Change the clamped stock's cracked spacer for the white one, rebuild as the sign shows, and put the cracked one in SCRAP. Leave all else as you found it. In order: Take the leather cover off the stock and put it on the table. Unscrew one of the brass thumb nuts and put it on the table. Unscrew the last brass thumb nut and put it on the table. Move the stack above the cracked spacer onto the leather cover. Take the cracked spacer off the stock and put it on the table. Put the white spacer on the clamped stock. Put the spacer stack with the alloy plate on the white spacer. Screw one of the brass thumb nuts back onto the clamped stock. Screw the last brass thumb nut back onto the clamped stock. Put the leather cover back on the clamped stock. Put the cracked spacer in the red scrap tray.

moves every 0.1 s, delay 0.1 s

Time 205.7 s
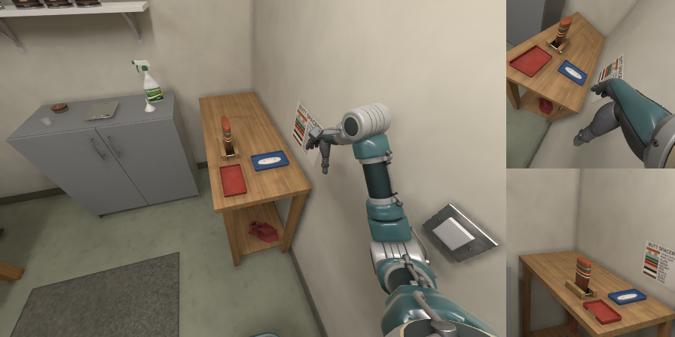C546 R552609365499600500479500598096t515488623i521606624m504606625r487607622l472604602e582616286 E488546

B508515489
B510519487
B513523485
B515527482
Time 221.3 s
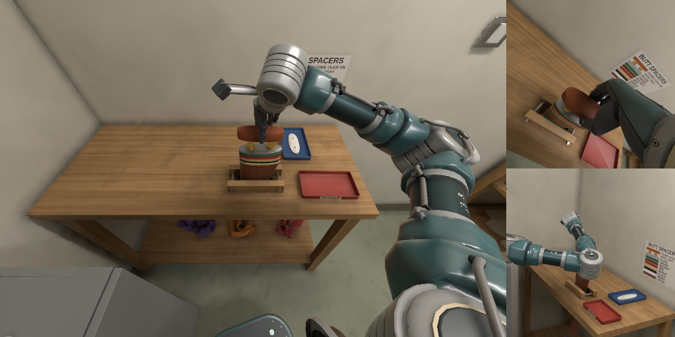C548 R508585354500600500491500600035t518522624i521572626m505571625r488568622l472587610e589566313 E482548

R489501499t501550475i499470489m500484494
R475500499t500543481i499474491m500487495r500493498l500501500
R460500499t498536486i500478493m500489496
R452501498t498532489i502480495m500490497r500494498l500502499e449498523
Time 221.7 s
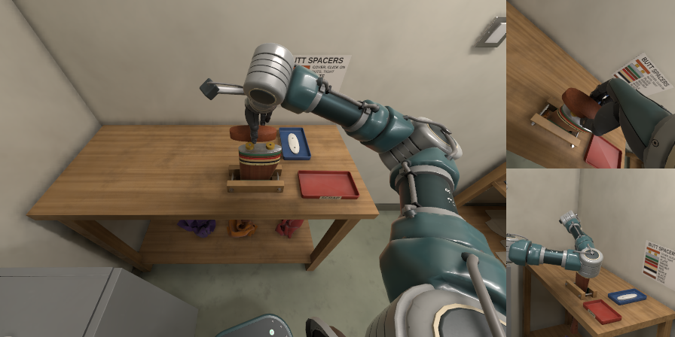C548 R497585354500600500491500600035t516521624i519572625m504571625r487568622l472587610e579566319 E482548

R448500497t498529491i501482496m500491498r500495498e445495521
R449500497500499500500t498528492i501484496m500492498
R450504498t499527493i500486497m500493498r500495499
R452511498t500526493i500487497r500496499
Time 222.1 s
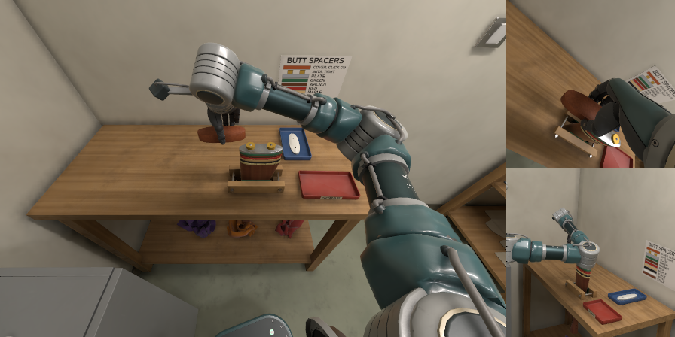C548 R475586354501600500490500600036t513519624i521571626m504571626r487569622l473586610e558564325 E482548

R457522498i500488497
R465534498t501525494
R476544499m500494498
R485549499e486524496
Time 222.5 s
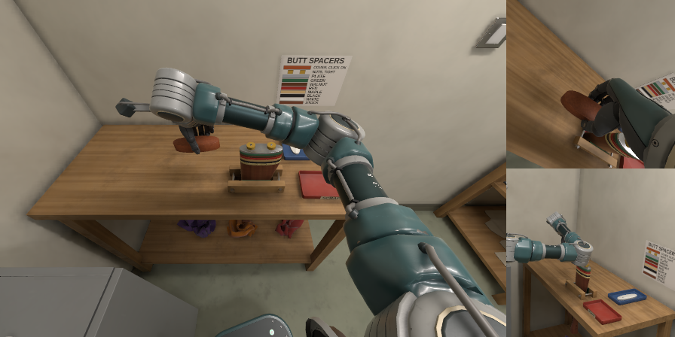C548 R461597353501600500490500600037t513519624i521571626m504571626r487570622l473586610e547568326 E482548

R493551499t502524494i500489497e494525495
R498552499500499501500e497526494
R501553500e499525494
R502550500e497524493
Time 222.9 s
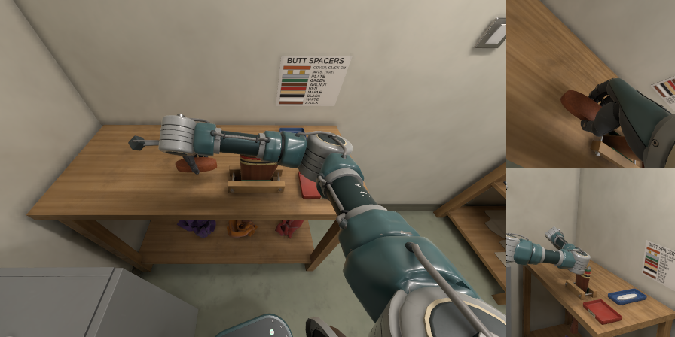C548 R457619353500600499490501599037t513519624i521571625m504571625r487570622l473586610e544579324 E482548

R501540499e495519494
R501529499
R501518499
R502511499
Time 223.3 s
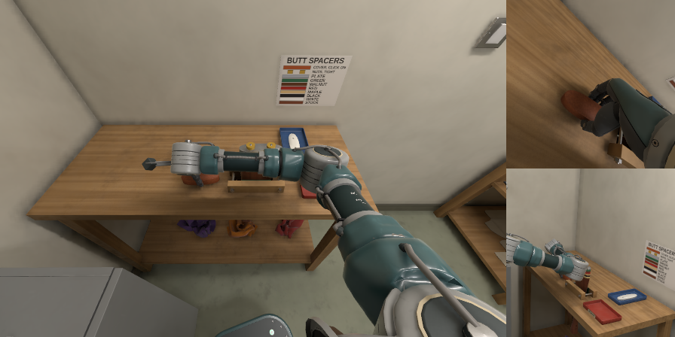C548 R457635353500600499489501599037t513519624i521571625m504571625r487570622l473586610e545586322 E482548

R501504499t503524494
hold
hold
hold
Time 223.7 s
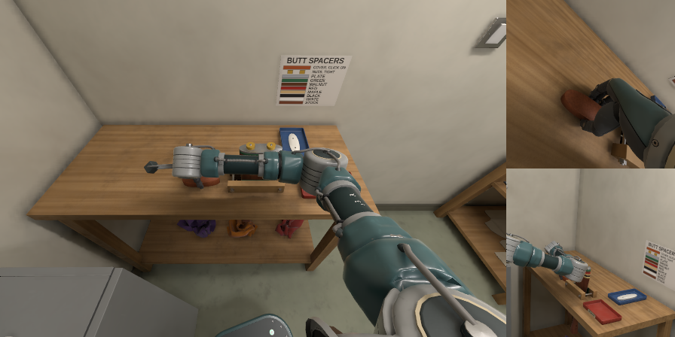C548 R457636353500600500489500599037t515519624i521571625m504571625r487569622l473586610e545588321 E482548

R502501499
R502502499
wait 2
R501502499t500512498i500494499m500497499r500498500l500502500
Rt499500500i500499500m500499500r500500501l500500501
Rt500499500i500501500m500501500r500501500l500501500
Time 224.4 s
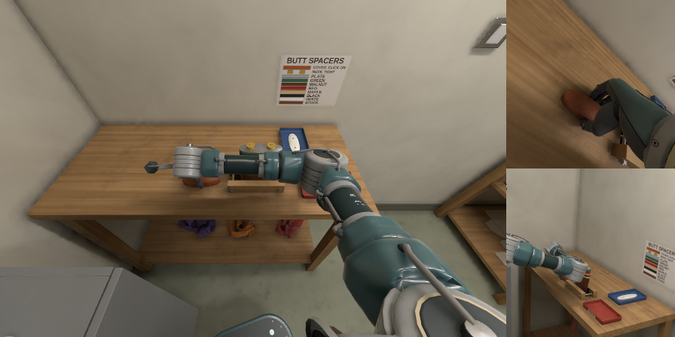C548 R457636353500600500490500599037t515519624i521571625m504571625r487569622l473587610e545588322 E482548

Rt500499500i500502500m500502500r500502500l500501500
Rt500499500i500502500m500503500r500503499l500503499
Rt500497500i500503500m500503500r500503500l500503499
Rt501492500i500509500m500508500r500511500l500508497
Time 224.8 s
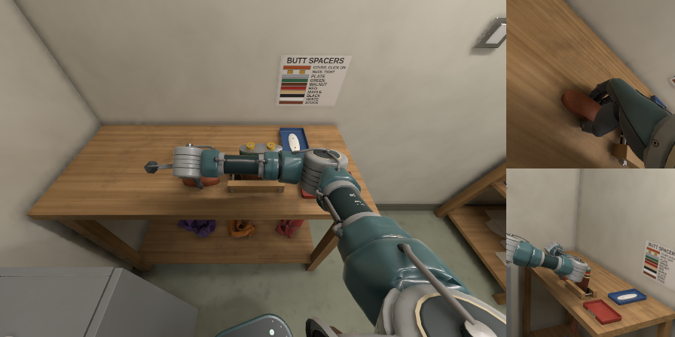C548 R457636353500600500490500599041t514518624i521574625m504574625r487572622l473588610e545588321 E482548

Rt501491500i500510500
Rt501492500i500509500
Ri500506500m500503500l500502499
R502493499m499503500l499500500
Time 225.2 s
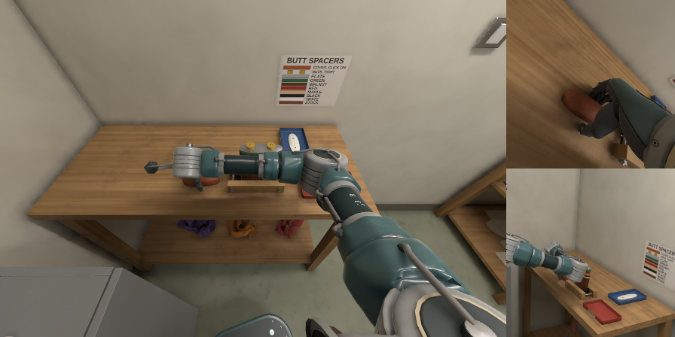C548 R457636353500600500489500599057t515509624i521583625m504580625r487582622l473594607e545588321 E482548

R502478499t500499500l500499500
R501466499t500503500i499500500m499500500l500495501
R501462499t500513500i500494500m500496500l500492501e492482506
R501471499t500502500i500498500m501499500l499500500e493484505
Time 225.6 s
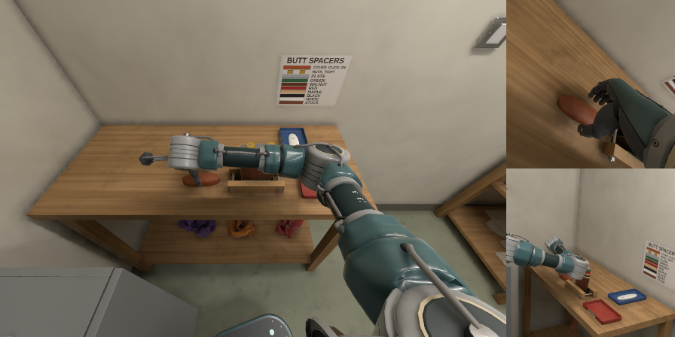C548 R457627353500600500490500599059t515509624i521585625m503582625r487582622l473587610e545585322 E482548

R502486499t500503500i500498500m501499500l499499499
R502497499t499497500i500499500m500501500l500498499
Rm500501500l499500499
Rt500499500l499503498
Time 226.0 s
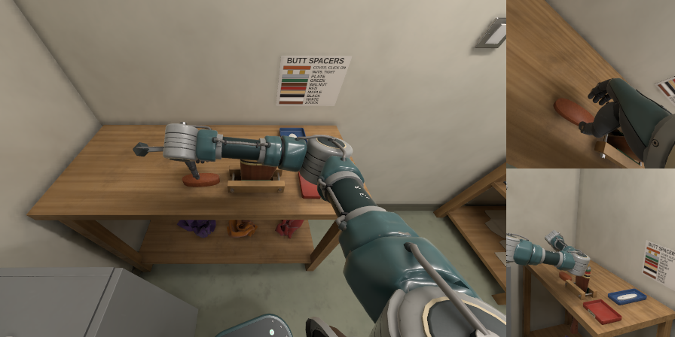C548 R457621353500600500489500599053t515513624i521582625m504581625r487582622l474580612e545581324 E482548

Rt500498500i500501500l499505498
Rt500494501i501507501m500504501r500494498l499503498
Rt500485501i501513501m501512501r501476488l501486497
Rt501483500i502520500m502520501r502460465l505463481
Rt500482498i502517498m502520499r502466451l506459458
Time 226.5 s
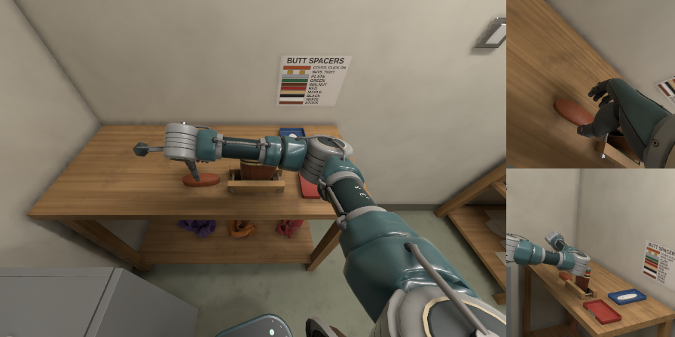C548 R457621353500600500490500599073t515502626i522591627m505589626r488565615l474571611e545581324 E482548

Ri502511498l503477453
Rt500493498r501497482l500496469
Rm500502500r501500496l499502488
Rm500501500r501500498l500501497
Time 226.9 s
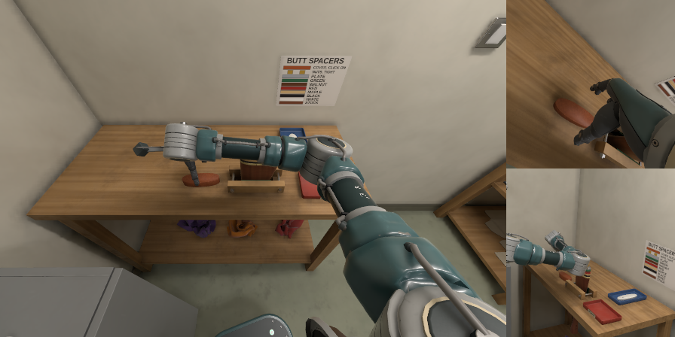C548 R457621353500600500490500599096t515488623i524606624m506606625r490539570l478539562e545581324 E482548

R501494499t500510501i500495501m500494500r500501496l501500498
R501483499t500516501i500489501m500488500
R501470499t500516501i500488501m500488500
R502459498t500513500i500489500m500488500
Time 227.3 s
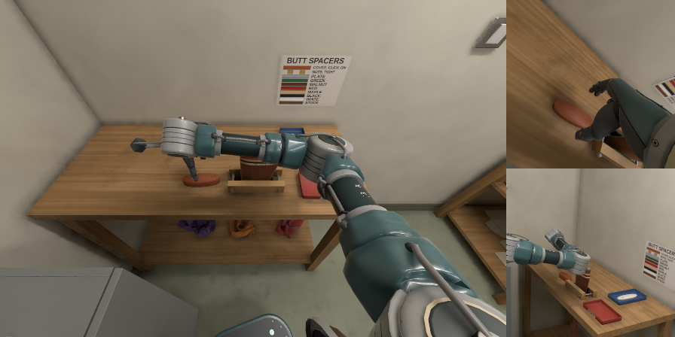C548 R457616353500600500490500599083t515500624i524597626m506598625r490540567l479539560e545579324 E482548

R502453498t500513500i500489500m500488500
R502451498t500514500i500489500m500488500e489473505
R502451499t500512500i500489500m500488500
R502450499t500504500i500489500m500488500
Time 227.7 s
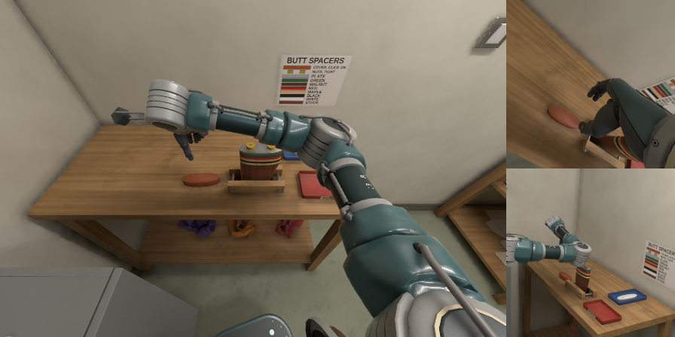C548 R457593353500600500490500599049t515517624i524582626m506581625r490540566l479539560e543567327 E482548

R501456498t500502500i500494500m500495500e488473501
R501465498t500502500i500494500m500495500e491471501
R502478499
R502491499t500503499i500496499m500496499r500500499
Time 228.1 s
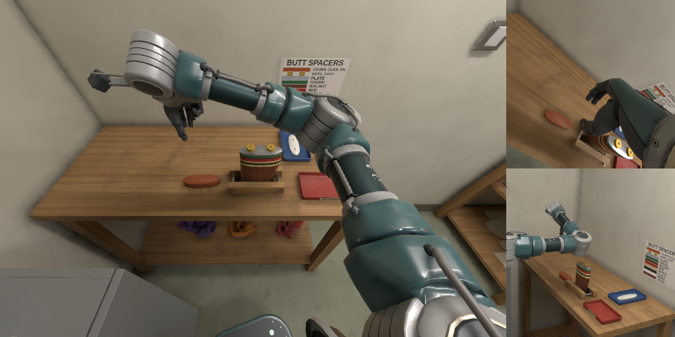C548 R457580353500600500490500599039t515520624i524574626m506574625r490540566l479539560e541559327 E482548

Rt500501500i500499500m500499500
hold
hold
hold
R501500501502499501500
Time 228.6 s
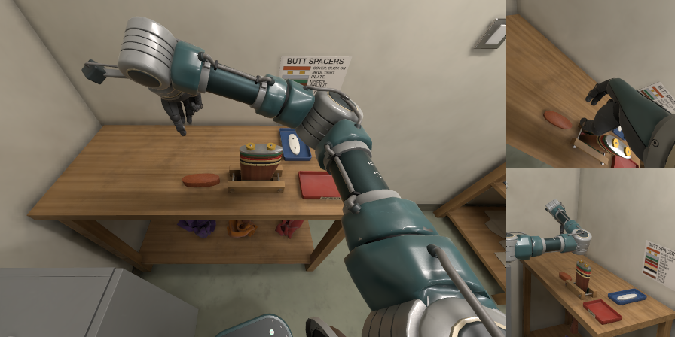C548 R457578353500600500490500599036t515521624i524572626m506572625r490540566l479539560e541557327 E482548

R500499503503498502500
R498497505505497503500
R496496507508495504500
R494494509510494505500
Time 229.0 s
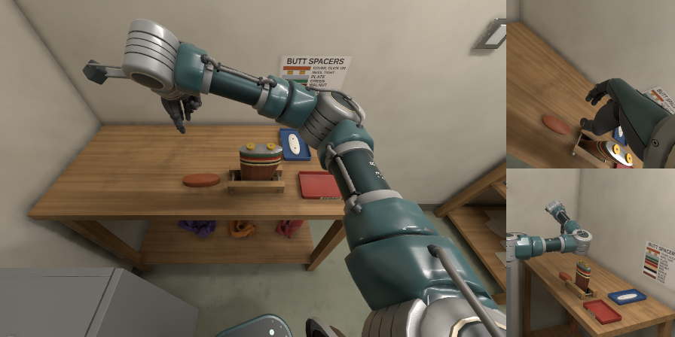C548 R456577355497600505486494599036t515521624i524572626m506572625r490540566l479539560e542557327 E482548

R493492510512493506500
R492489510514491507500
R490487509516488507500
R489484508518486507500
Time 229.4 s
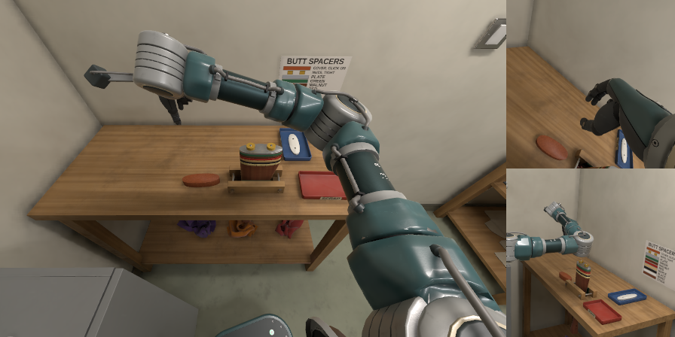C548 R451572361485596525473471592036t515521624i524572626m506572625r490540566l479539560e546558327 E482548

R488481506520485507500
R488477502521483507500
R488474499522481506500
R489473495523480504500
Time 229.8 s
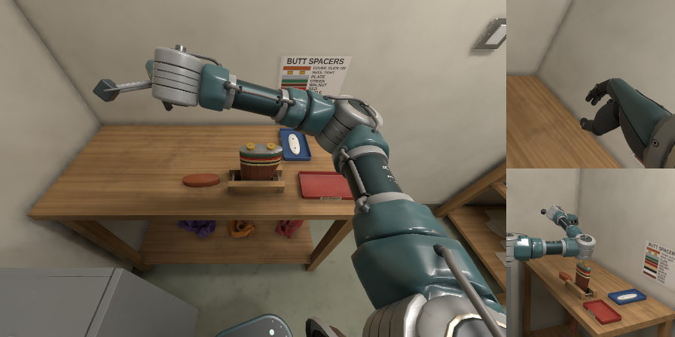C548 R444562363467582547457443570036t515521624i524572626m506572625r490540566l479539560e553560326 E482548

R490472491523479504500
R491470490522479507500
R493465491519480511500
R495462492515481514500
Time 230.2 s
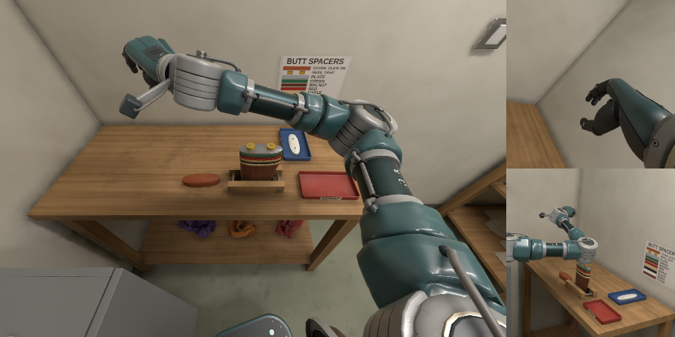C548 R438548360444561556448422533036t515521624i524572626m506572625r490540566l479539560e560563325 E482548

R499464491512481514500
R502469488510479512500
R506477485509478508500
R509487482509478503500
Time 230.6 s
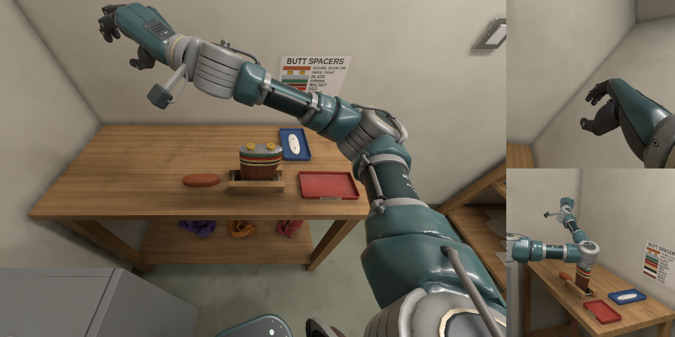C548 R437535356423543546455411509036t515521624i524572626m506572625r490540566l479539560e564564324 E482548

R512497480508478497500
R515507482506479492500e518460493
R520516485504481488500e512479494
R524531486503480480500e510490495
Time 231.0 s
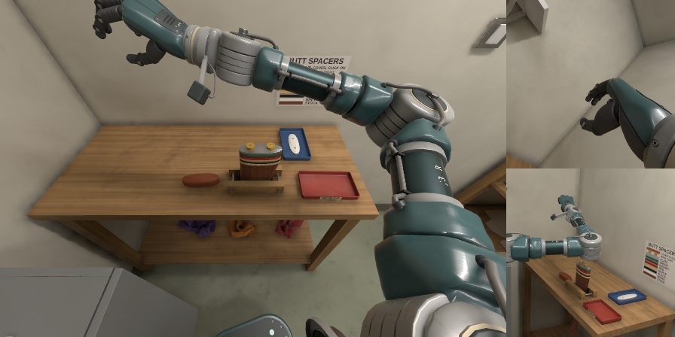C548 R441533348413541526454412486036t515521624i524572626m506572625r490540566l479539560e574551321 E482548

R533541490502482472500e511495495
R538545496500487471500e509499496
R537540500498492474500e504499498
R537536503498495475500e504500498
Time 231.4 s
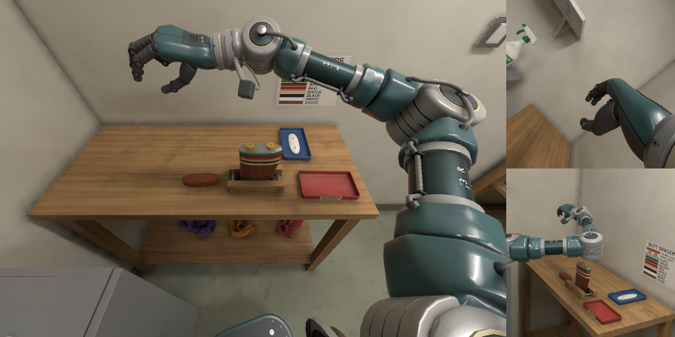C548 R455549345428569511431432474036t515521624i524572626m506572625r490540566l479539560e580549318 E482548

R540536506497498475500e502500499
R542534508496501476500e502500499
R543530509496502477500e500500500
R542526509496504478500e500499500
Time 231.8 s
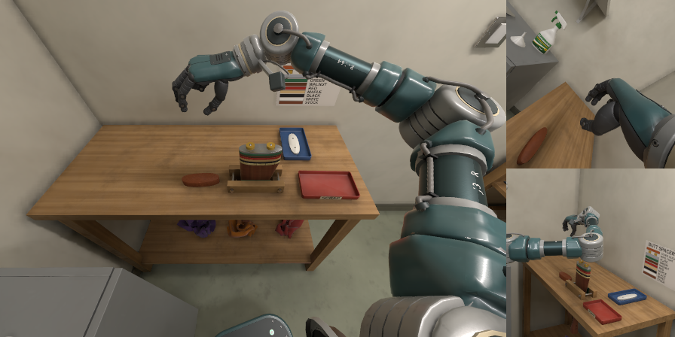C548 R475566349460592505410463476036t515521624i524572626m506572625r490540566l479539560e586549315 E482548

R540522509496505479500e498499501
R537518507497505482500e498498501
R533515506497505484500e498500501
R529512505497505487500e497500502
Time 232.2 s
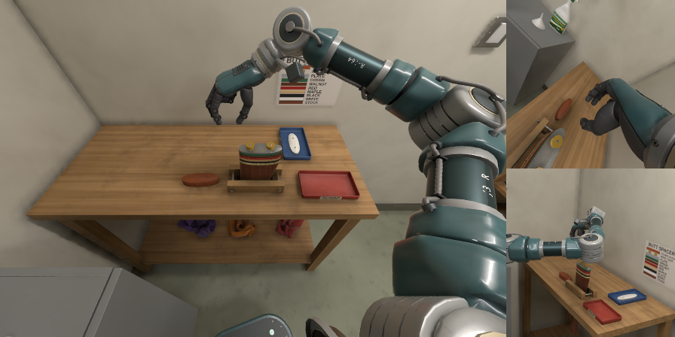C548 R490573352484599503403485483036t515521624i524572626m506572625r490540566l479539560e588549313 E482548

R524509504498505489500e497500502
R518506502499504492500e494500504
R512504501499502495500
R506502500
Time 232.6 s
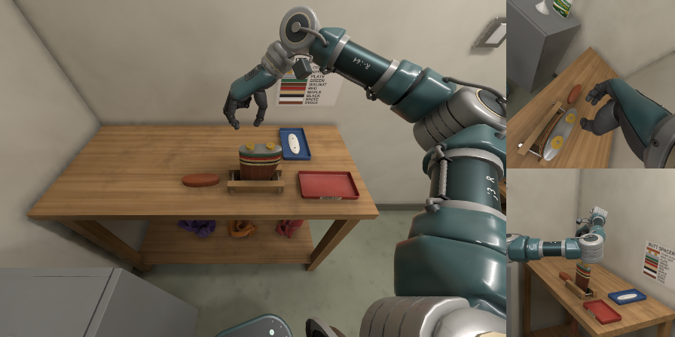C548 R499577354499600500401499490036t515521624i524572626m506572625r490540566l479539560e590549312 E482548

hold
hold
R504515497500521500500
R506529496500538501500
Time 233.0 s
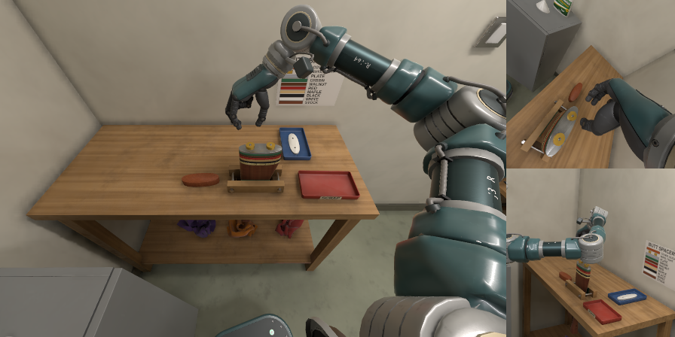C548 R501580354501600500400501501036t515521624i524572626m506572625r490540566l479539560e592549311 E482548

R506526495500530502500
R503517497500514501500
R500513499500506500500
R499513499501504500500e496497503
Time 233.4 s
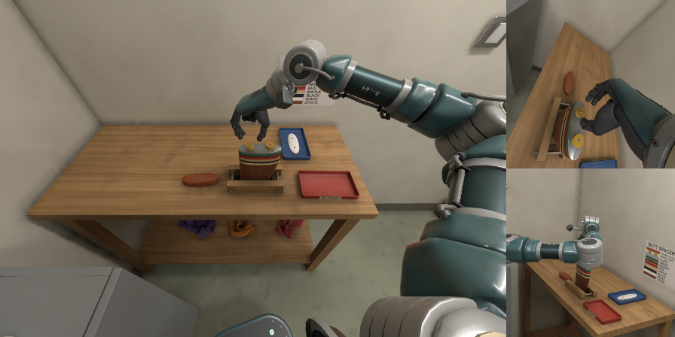C548 R501588353500600500405500530036t515521624i524572626m506572625r490540566l479539560e597550307 E482548

R499512498501504500500e495478501
R502512499500504500500e495469499
R503513500e494479501
R503513499
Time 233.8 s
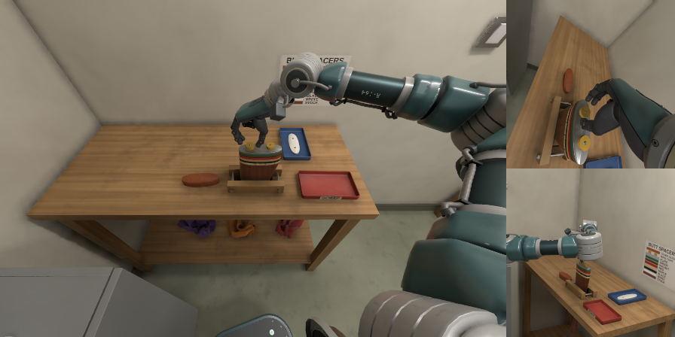C548 R501593353500600500407500536036t515521624i524572626m506572625r490540566l479539560e598543305 E482548

R502508499
hold
R502501499
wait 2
R501502499
hold
Rt499500500
R502503499
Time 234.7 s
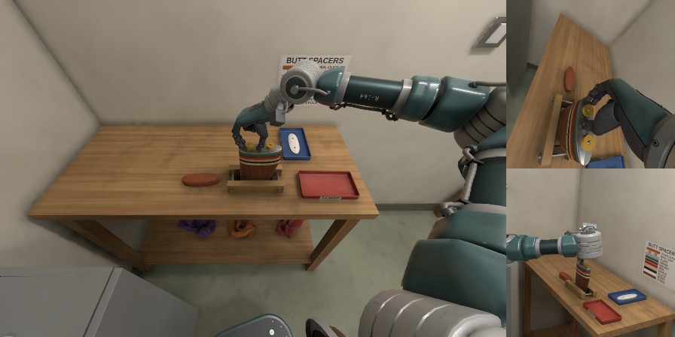C548 R501596353500600500407500536036t515521624i524572626m506572625r490540566l479539560e598542305 E482548

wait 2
R501501500t500505500i500494500m500495500
R501500501t500509500
Rt500504500i500494500m500495500
Rt500504500i500494500m500495500
Rt500499500i500499500m500499500
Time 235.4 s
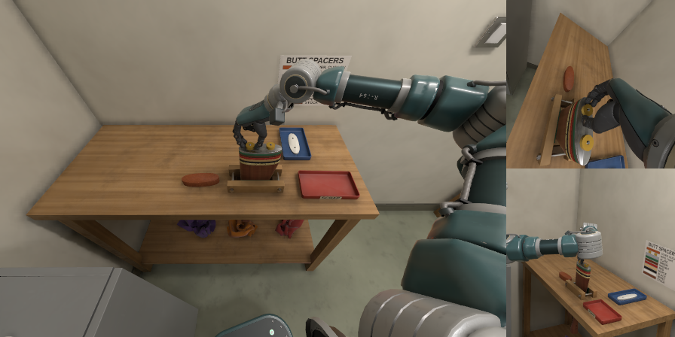C548 R501595354500600500407500536024t515527624i524566626m506567625r490540566l479539560e598542305 E482548

Rt500505499i500497499m500498499l500500499
Rt501510497i499495498m500496498r500500497l500500498
R502500499500498500500t501508498m500496499l501500497
R502500499501489500500t500505499i499497499m500498499r500500497
R501500500501479500500t500506499i499496499m500498499r500500497l501501497
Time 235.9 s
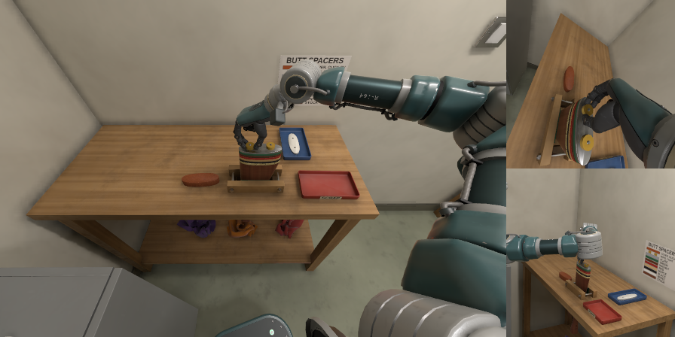C548 R501596353500600500406500535019t515530624i524564625m506564625r490540563l479539558e598542305 E482548

R501501500500471499500t500507499i499495499m500497499r500500497
R502501500500466499500t499508498r500500497l500500498
R501501500500460499500t499509498i499494499m500496499r500500497l500500498
R501502499500455499500t499511497i499493498l500500498
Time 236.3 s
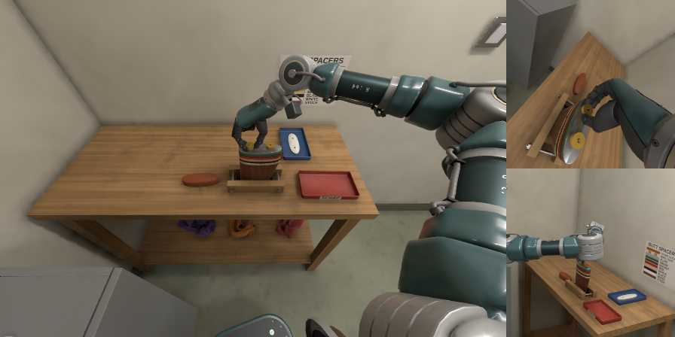C548 R501595354500600500401501489019t516530624i524564625m506564625r490540560l479539554e591547311 E482548

R501503499500451499500t499512497i499492498m500495498r500501498l500501498
R501503499501447499500l500501498
R501503499501445499500i499493498
R501504498500444498500t499512496r499501499l500501499
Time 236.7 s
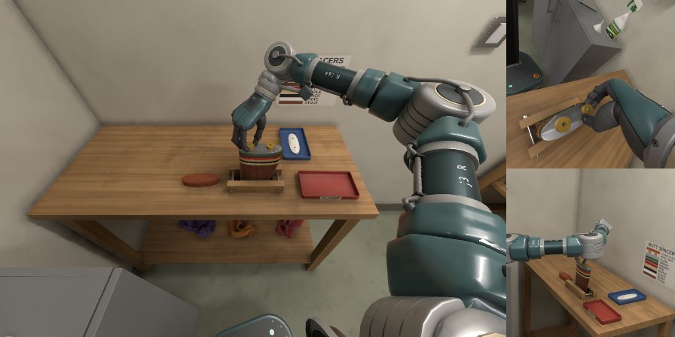C548 R501595354500600501427500432018t516531624i524563625m506563624r490540558l479540552e579548318 E482548

R502504498501444498500e442497518
R501504498501444498500e444485512
R501504498502443498500i499494498r500501499e447475507
R501504498502443498500e453469501
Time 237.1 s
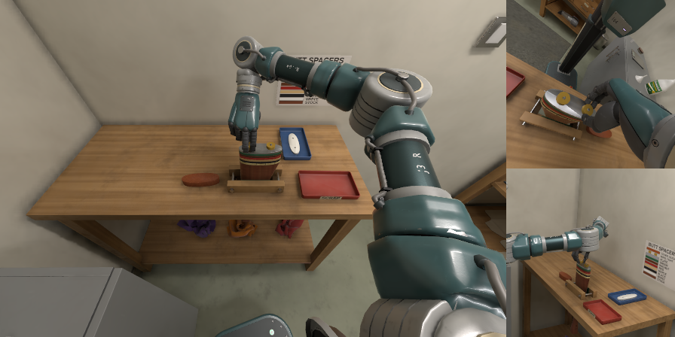C548 R501595354499600500499500400018t516530624i523562625m506563624r490541557l478541551e560545324 E482548

R501504499502443498500e459469497
R501504499501443498500e466468493
R501504499501443498500t497513496m500497499r500501499e477476493
R502504499502443499500e489484495
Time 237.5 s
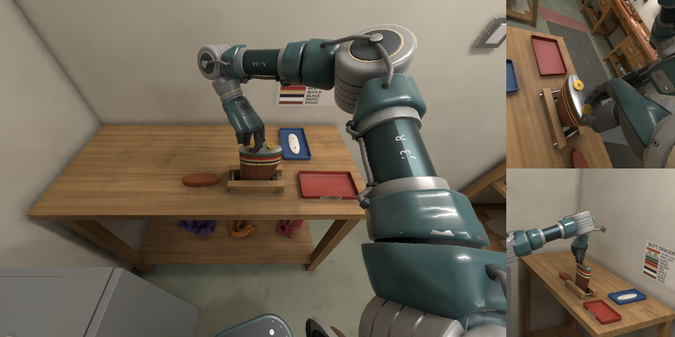C548 R502595354500600500580500439018t517530624i524563625m506563624r490542556l478541551e547528322 E482548

R501503499502444499500e500488495
R501503498501444499500
R501502498501443499500
R501502498501443500500
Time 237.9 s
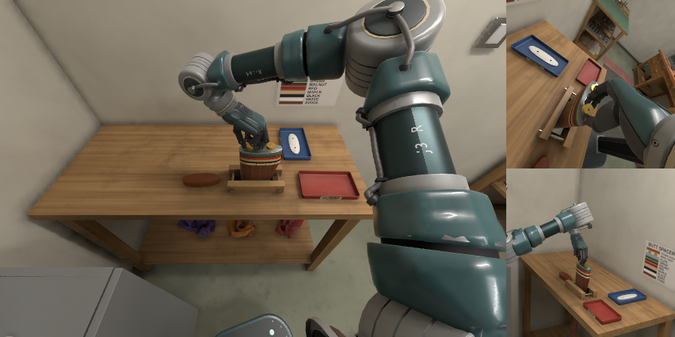C548 R502595354500600500600500506018t515531624i524563625m506564624r490543556l478541551e550523320 E482548

R501502498502443500500
R501501498502443500500
R501501498501444500500t500511497m500494498
R501501498501444500500
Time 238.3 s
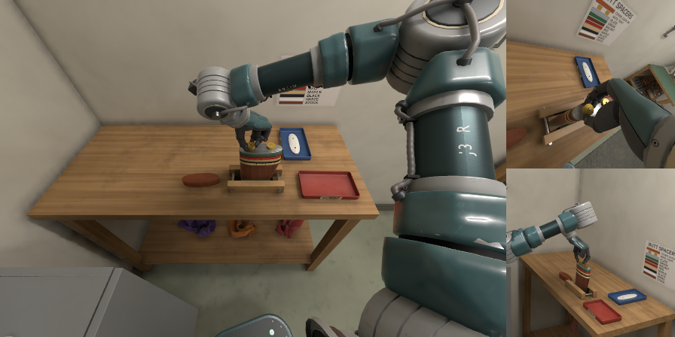C548 R502595354500600500563500578018t514531623i524564625m506564624r490543556l478541551e565521316 E482548

R501500498502445500500
R501500498502448500500
R501500498502452500500e532516487
R502500499502457500500
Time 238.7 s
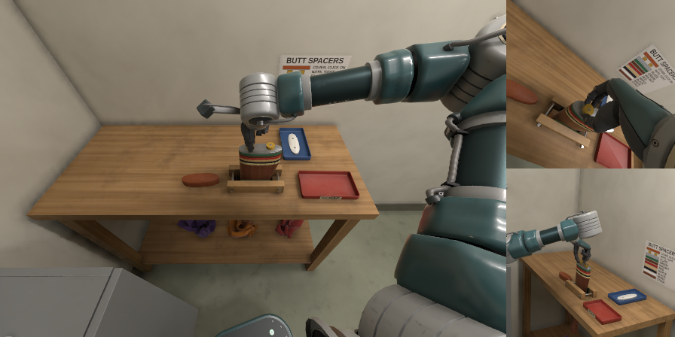C548 R501595354501600499490501599018t513531623i524563625m506564624r490543556l478541551e585527309 E482548

R502500499501463500500t502509498i499494499m500494499
R502500499501468500500t502507498i500496499m500496499
R501500500501472500500
R501500500501476500500t501506499i500497499m500497499
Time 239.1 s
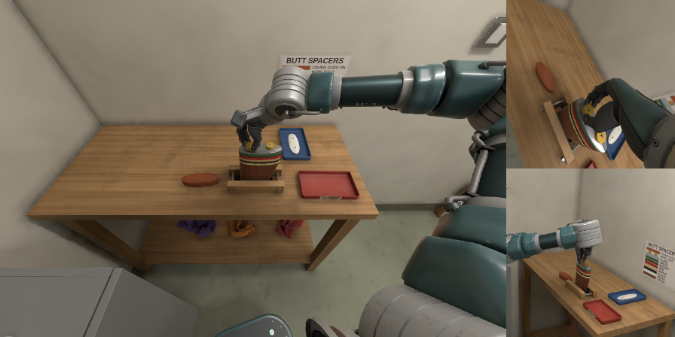C548 R501596354501600500434500575018t514530624i524563625m506564625r490543556l478541551e596534304 E482548

R501500499501484501500t500502500i499499500m500499500
Rt499500500i499501500m500501500
R502500499500499500500t499500499i500502500m500502500
R502499499500502499500t499499499i500503500m500503500
